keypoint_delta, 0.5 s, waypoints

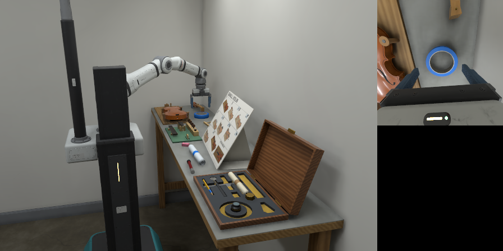R 76 503 2133, -1 100 0, 97 1 23, 110. Base. Camera 582, 0 29 96, 100 1 0

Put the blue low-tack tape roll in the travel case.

R506555501 B500500500
